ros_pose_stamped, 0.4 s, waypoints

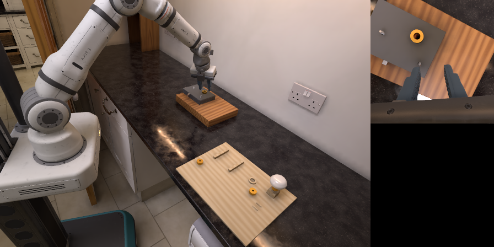R 670 270 138, 27 18 -94, 78 -62 11, 36. Base. Camera 306 -626 631, 24 76 -60, 97 -25 7
pose: {position: {x: 0.6696, y: 0.2695, z: 0.1375}, orientation: {x: -0.885, y: -0.436, z: -0.165, w: 0.022}}
gripper: {position: 0.0360}
base: {forward: 0.0000, left: 0.0000, turn_left: 0.000}

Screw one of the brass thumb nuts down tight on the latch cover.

pose: {position: {x: 0.6201, y: 0.1190, z: 0.1441}, orientation: {x: -0.762, y: -0.628, z: -0.140, w: -0.073}}
gripper: {position: 0.0408}
base: {forward: 0.0001, left: 0.0000, turn_left: 0.000}
